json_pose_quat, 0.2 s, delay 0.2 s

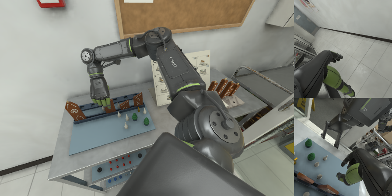R 438 -232 154, -1 0 -100, -83 56 1, 11, tips 16 28 124, 15 66 125, 7 43 74, -10 40 66, -22 39 60. L 270 483 255, 1 0 -100, -85 -53 -1, 96, tips 15 12 123, 21 -106 124, 4 -106 125, -13 -107 122, -28 -104 102. Base. Head -52 46. Camera 71 -63 565, 43 -55 -72, -79 -61 0
{"right": {"position": [0.438, -0.232, 0.154], "rotation": [0.006, 0.470, -0.883, -0.004], "gripper": 0.011, "thumb": [0.016, 0.028, 0.124], "index": [0.015, 0.066, 0.125], "middle": [0.007, 0.043, 0.074], "ring": [-0.010, 0.040, 0.066], "little": [-0.022, 0.039, 0.060]}, "left": {"position": [0.270, 0.483, 0.255], "rotation": [0.003, -0.874, 0.486, -0.001], "gripper": 0.096, "thumb": [0.015, 0.012, 0.123], "index": [0.021, -0.106, 0.124], "middle": [0.004, -0.106, 0.125], "ring": [-0.013, -0.107, 0.122], "little": [-0.028, -0.104, 0.102]}, "base": [0.000, 0.000, 0.000], "head": [-0.913, 0.798]}

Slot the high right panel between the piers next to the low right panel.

{"right": {"position": [0.455, -0.245, 0.156], "rotation": [0.000, 0.474, -0.881, 0.004], "index": [0.015, 0.065, 0.125], "ring": [-0.010, 0.041, 0.065], "little": [-0.021, 0.039, 0.060]}}
